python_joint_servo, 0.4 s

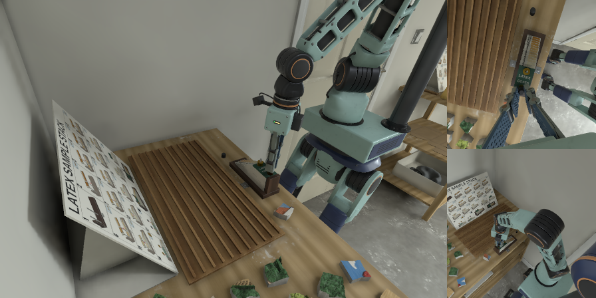R joints -57 23 -56 130 30 40 40, 379 48 108, 1 0 -100, -87 -49 0, 15. Torso joints 399. Base. Camera 832 460 533, -47 -69 -55, -85 52 7
arm.servo_j([-1.003, 0.407, -0.976, 2.277, 0.530, 0.693, 0.702])
arm.gripper.move(0.015)
torso.move(0.399)
base.move(0.000, 0.000, 0.000)

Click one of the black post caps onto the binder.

arm.servo_j([-0.980, 0.425, -0.954, 2.278, 0.551, 0.681, 0.682])
arm.gripper.move(0.006)
torso.move(0.398)
